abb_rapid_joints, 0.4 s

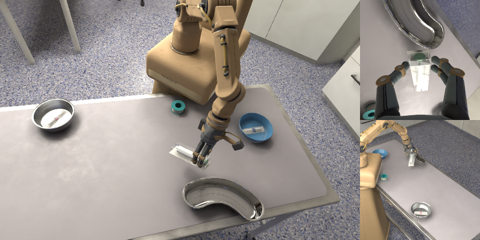R joints -45 53 77 -33 40 58, 411 284 926, 36 5 -93, 93 -11 35, 40, tips 0 -27 122, 10 27 123, -10 27 123. Torso joints 500. Camera 749 339 1529, -55 -24 -80, -52 85 11
MoveAbsJ [-45.2,53.4,77.1,-33.2,39.8,58.0], vmax, fine, tool0;
g_MoveTo 40.0;
Set_thumb [0.0,-27.2,122.2];
Set_index [9.7,27.1,123.2];
Set_middle [-9.7,27.2,123.1];
Set_torso [499.8];

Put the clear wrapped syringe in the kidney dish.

MoveAbsJ [-44.2,64.6,55.2,-8.0,39.5,6.6], vmax, fine, tool0;
g_MoveTo 25.5;
Set_thumb [0.0,-8.0,116.4];
Set_index [9.7,12.1,119.5];
Set_middle [-9.7,12.8,119.7];
